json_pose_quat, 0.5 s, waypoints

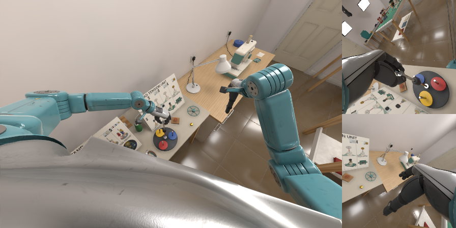R 457 -124 1343, 0 0 -100, 100 0 0, 96, tips 15 -12 123, 21 106 124, 4 106 125. L 372 163 1133, 0 1 -100, -37 93 0, 12, tips 15 -34 124, 24 -61 126, 6 -61 125. Base. Head 17 58. Camera 78 20 1732, 51 16 -84, 30 -95 0
{"right": {"position": [0.457, -0.124, 1.343], "rotation": [0.000, 0.707, 0.707, 0.000], "gripper": 0.096, "thumb": [0.015, -0.012, 0.123], "index": [0.021, 0.106, 0.124], "middle": [0.004, 0.106, 0.125]}, "left": {"position": [0.372, 0.163, 1.133], "rotation": [0.002, -0.186, 0.983, 0.002], "gripper": 0.012, "thumb": [0.015, -0.034, 0.124], "index": [0.024, -0.061, 0.126], "middle": [0.006, -0.061, 0.125]}, "base": [0.000, 0.000, 0.000], "head": [0.303, 1.004]}

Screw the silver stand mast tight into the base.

{"right": {"position": [0.456, -0.123, 1.343]}, "left": {"position": [0.373, 0.162, 1.134], "rotation": [0.002, 0.281, 0.960, 0.002], "gripper": 0.000, "thumb": [0.016, -0.048, 0.119], "index": [0.023, -0.051, 0.122], "middle": [0.006, -0.055, 0.123]}}
